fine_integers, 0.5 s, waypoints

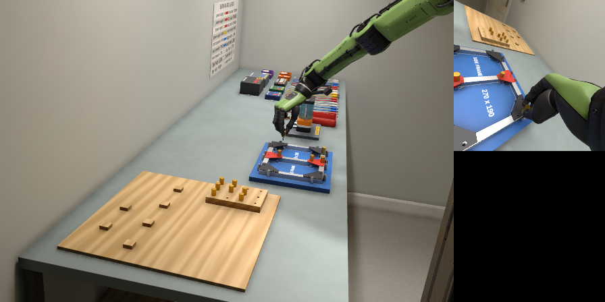R 3 -684 82, 6 -1 -100, 93 -36 6, 1, tips 14 39 124, 25 57 126, 6 53 124, -10 43 56. Base. Camera 1280 227 592, -69 -63 -36, -70 72 7
260,-68382,8158,25584,17512,620,147,1420,3852,12378,2525,5727,12642,595,5270,12440,-1008,4298,5605,0,0,0

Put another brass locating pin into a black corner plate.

108,-68211,7515,27205,15430,1741,0,1709,4703,12099,2187,4535,12213,618,5423,12510,-1006,4301,5598,2,0,0
